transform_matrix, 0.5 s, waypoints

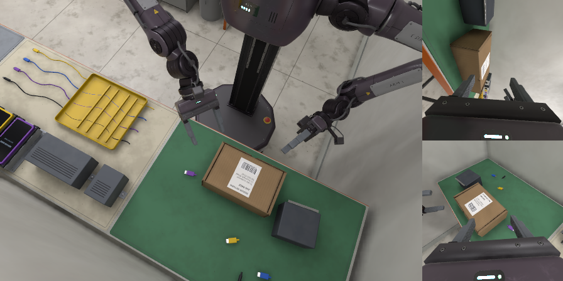R 497 28 207, 42 61 -67, 83 -56 0, 80. L 381 268 133, 90 -41 -16, 18 0 98, 80. Base. Camera 779 145 910, -35 -13 -93, -46 89 5
right matrix: 0.378 0.826 0.418 0.497 0.554 -0.563 0.613 0.028 0.742 -0.001 -0.670 0.207; gripper: 0.080
left matrix: 0.404 0.176 0.898 0.381 0.911 0.005 -0.411 0.268 -0.076 0.984 -0.158 0.133; gripper: 0.080
base: 0.000 0.000 0.000

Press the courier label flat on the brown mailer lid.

right matrix: 0.378 0.826 0.418 0.497 0.554 -0.563 0.613 0.028 0.742 0.000 -0.670 0.207
left matrix: 0.404 0.176 0.898 0.380 0.912 0.004 -0.411 0.267 -0.076 0.984 -0.158 0.132
